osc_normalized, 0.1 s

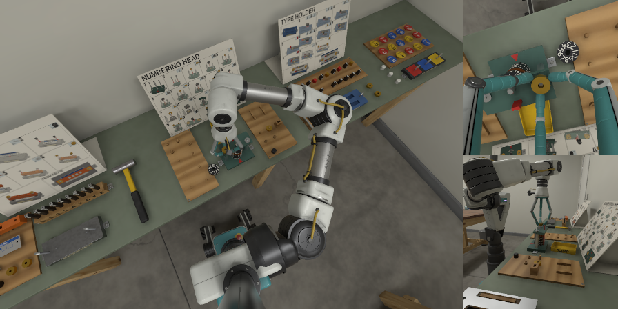R 436 -109 129, -1 0 -100, 62 79 0, 28, tips 0 -20 199, 18 10 200, -19 10 199. Camera 143 -27 868, 34 -12 -93, -35 -94 0

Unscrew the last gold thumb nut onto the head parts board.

[0.000, 0.000, 0.000, 0.000, 0.001, -0.319, 0.59, 0.000, -0.010, 0.000, 0.009, 0.007, 0.000, -0.017, 0.013, 0.000]
